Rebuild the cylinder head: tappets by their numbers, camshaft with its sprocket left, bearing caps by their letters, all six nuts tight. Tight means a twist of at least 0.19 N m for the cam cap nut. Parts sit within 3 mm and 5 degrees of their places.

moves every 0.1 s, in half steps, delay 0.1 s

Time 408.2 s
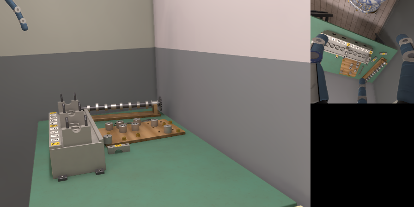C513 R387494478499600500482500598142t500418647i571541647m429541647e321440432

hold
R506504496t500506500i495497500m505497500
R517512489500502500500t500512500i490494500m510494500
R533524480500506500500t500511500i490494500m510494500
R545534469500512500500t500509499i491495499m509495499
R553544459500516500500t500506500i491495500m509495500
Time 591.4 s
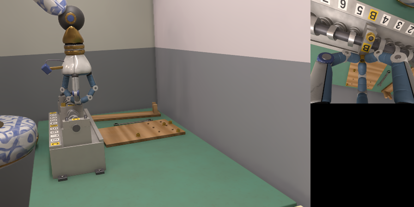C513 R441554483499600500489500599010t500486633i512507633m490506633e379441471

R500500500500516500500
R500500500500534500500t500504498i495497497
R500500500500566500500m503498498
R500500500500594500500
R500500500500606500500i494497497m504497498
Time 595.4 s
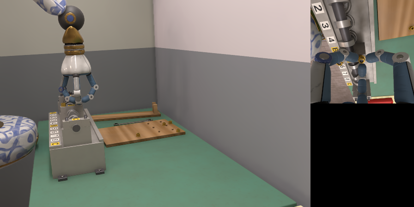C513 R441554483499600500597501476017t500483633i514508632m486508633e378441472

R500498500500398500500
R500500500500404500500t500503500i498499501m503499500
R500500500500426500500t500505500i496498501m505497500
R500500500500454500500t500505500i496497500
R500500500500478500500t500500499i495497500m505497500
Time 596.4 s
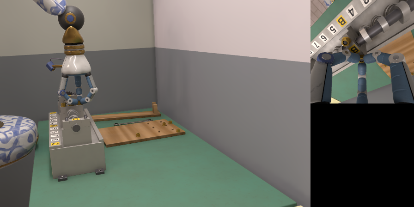C513 R441554483499600500574500567008t500487633i510506633m490506633e378441472

R500500500500524500500t500509494i488493490m512493491
R500500500500546500500
R500500500500564500500t500510493i487493489m512492490
R500500500500564500500i486493488m513491489
R500500500500556500500t500512492i484492487m514490488
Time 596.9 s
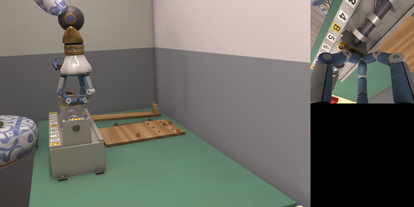C513 R441554482499600500592501539007t500488632i510505632m491506632e378441472

R499500502500556500500t500512491i483491485m515490486
R499500502500560500500
R499500502500564500500
R499498502500564500500
R499498502500564500500
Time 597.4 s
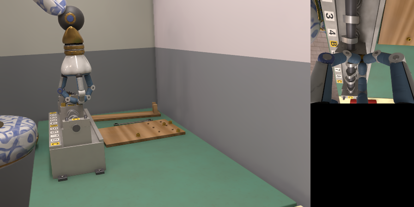C513 R441554482499600500599501483007t500488632i510505632m491506632e378441472

R501498503500564500500
R501498503500564500500
R501498503500562500500
R501498503500564500500
R501498503500564500500
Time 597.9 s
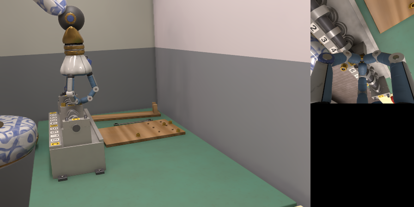C513 R441554482499600500571501430007t500488632i510505632m491506632e379441472

R501498503501564498500
R501498503501564498500
R501498503500564500500
R501498503500562500500
R503498503500564500500i483492485m515489486
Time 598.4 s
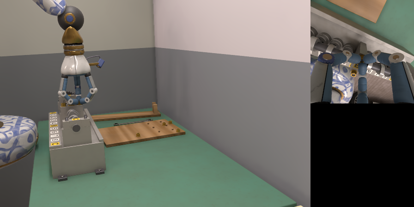C513 R441554482499600500517501402007t500488632i510505632m491506632e378441472

R503498503500564500500
R503498503498562499500
R504498501498560499500
R504498501500538500500
hold
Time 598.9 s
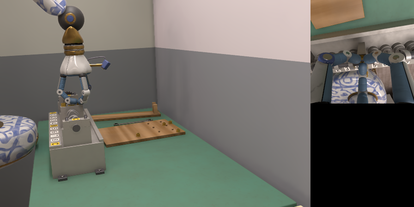C513 R440554482499600500459499409007t500488632i510506632m491506632e378441472

R500500500500498500500
hold
hold
hold
Rt500512492m515487486
R502500501500502500500t500513491i481491483m516487484
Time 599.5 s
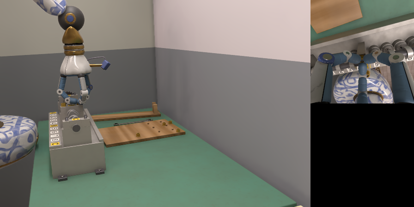C513 R440554482499600500456499410007t500488632i510506632m491506632e378441472

R502500501500508500500t500518486i476488475m522484476
R500500500500518500500i475487474m522483475
R500500500500522500500
R500500500500524500500
R500500500500524500500
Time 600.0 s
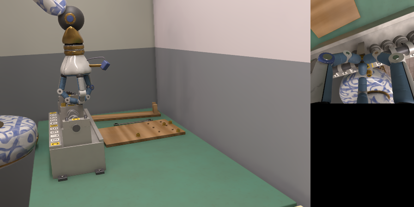C513 R440554482499600500445499417007t500488632i510506632m491506632e378441472

R502500501498524499500
R502500501498520499500
R502500501500512500500
R502500501500508500500
R500500500500510500500
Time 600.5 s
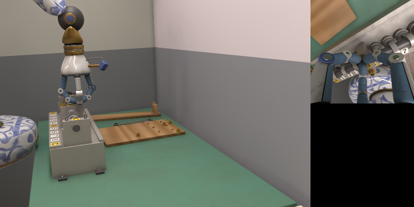C513 R440554482499600500432499426007t500488632i510506632m491506632e378441472

R500500500500510500500
R503500499500510500500i474488473
R500500500500500500500
R500500500500496500500
hold
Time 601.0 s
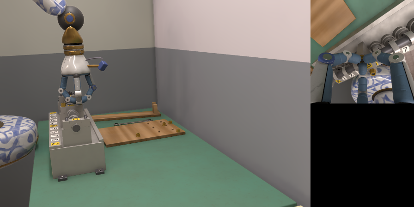C513 R440554482499600500430499429007t500488632i510505632m491506632e378441472

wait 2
Rt500515489i478490479m519486481
Rt500506496i490496493m508493494
Rt500499500i500500501m500500501
Ri501501500m499501500
Rt500498500i502501500m498501500
Rt500498499i502501499m498501499
Rt500496500i503502500m496502500
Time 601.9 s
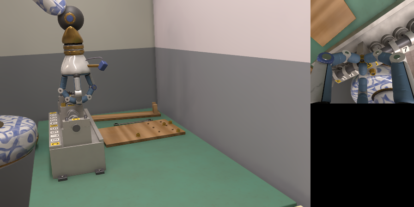C513 R440554482499600500430499429010t500486632i512506633m490507633e378441472

Rt500497500m497501500
Rm497501500
Ri501501500
R500498500m499500500
R506490502
R514480507500498500500t500499500i501501499m498500500
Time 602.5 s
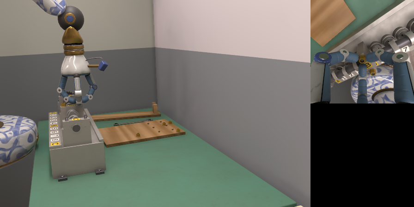C513 R440554482499600500430499429018t500483632i515508633m486509632e378441472

R531484515500484500500
R546492521500466500500i501500500
R549498522500450500500
R546500521500442500500
R544504520500438500500
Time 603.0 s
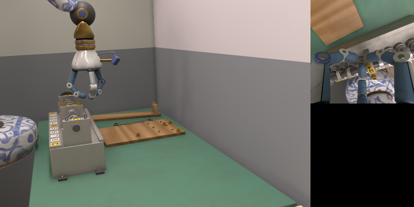C513 R450551486499600499448499415020t500482632i516509632m484509632e384442474

R544508518503438499500
R541518517503438499500
R535526515501438498500
R533530516500436500500
R531532513500438500500
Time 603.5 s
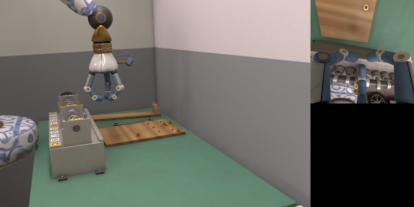C513 R461554491499600500505500400020t500482632i516509633m484509632e396446477

R533534514501438498500
R533534514501436498500
R531532515502438501500
R531532515502438501500
R531532513501438498500
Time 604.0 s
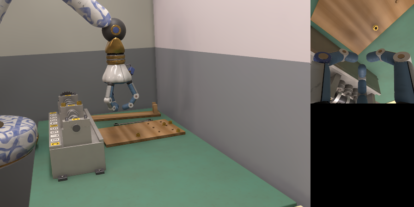C513 R470564495498600499561501421020t500482632i516509633m484509632e409452477

R531534513501438498500
R531534513501438498500
R531534513501436498500
R529538513500440500500
R528542512500444500500e542538490
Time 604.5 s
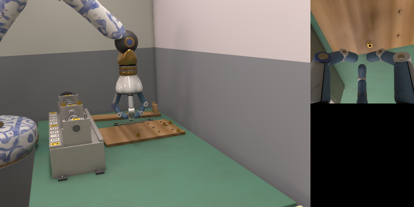C513 R479573498499600499595501469020t500482632i516509633m484509632e420460476

R518542509501462498500
R508538503501484498500
R501524503
hold
R500500500500500500500
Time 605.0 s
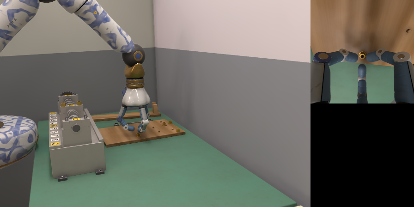C513 R483583500499600499600501498020t500482632i516509633m484509632e428468475

hold
hold
R500506500
R501516498
R501518498
R498514499502500501500t500502500i498499500m502499500
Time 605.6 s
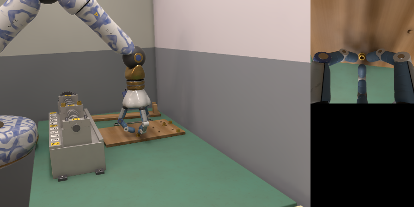C513 R483585500499600499600501498020t500482632i516509633m484509632e428469476

R498508499t500505500i495498500m504498500
Rm504498500
R500500500t500504500i495498500m504498500
Rt500504500i496497500m504498500
Rt500501501i500499500m504498500
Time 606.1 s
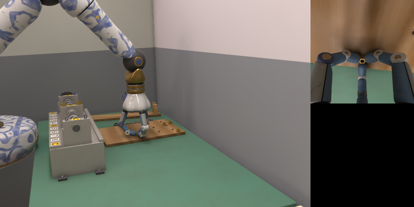C513 R483587500499600500600501498011t500487632i511507633m488507633e429470475

Rt500500499i498499498m502499498
Rt500502498i495497496m504498497
hold
hold
R500498500
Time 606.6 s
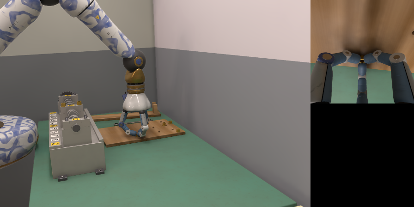C513 R483587500499600500600501498008t500488632i510506632m490506632e429470475

R496484501500498500500
R489468502500494500500
R478458507501474498500
R469454510500454500500
R465456509499442502500
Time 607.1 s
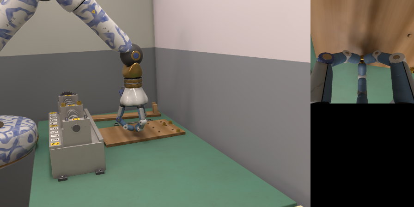C513 R481581501500600500600500507008t500488632i510506632m490506632e426465474

R465462509500436500500t500503498m504497497
R467468509500434500500t500504497i495497496m505497496
R467470509499434502500
R467470509499434502500
R465470509500434500500
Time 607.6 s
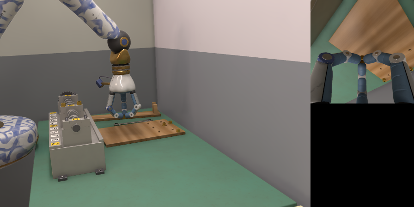C513 R471571504499600500578501562008t500488632i510506632m490505632e418458470

R465470509500434500500
R462472510499434502500
R462474510499434502500e480486480
R464474511500434500500
R462474510502434501500
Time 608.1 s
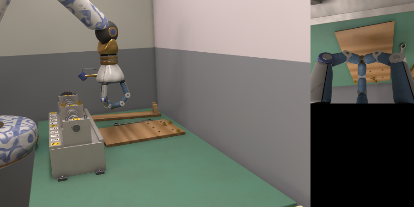C513 R461563507500600499526501597008t500488632i510506632m490505632e410453466

R461474509499434502500
R462474510499434502500
R462476512499434502500
R460478511499434502500
R460480511502434501500
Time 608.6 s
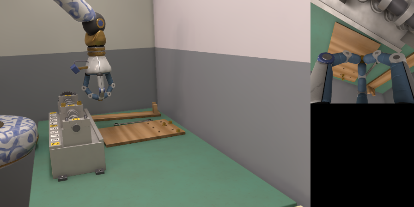C513 R451556510500600499464501593008t500488632i510506632m490505632e402448464

R460480511502434501500
R458482510500434500500
R457484512499434502500
R457486512499434502500e481494489
R458488510500434500500
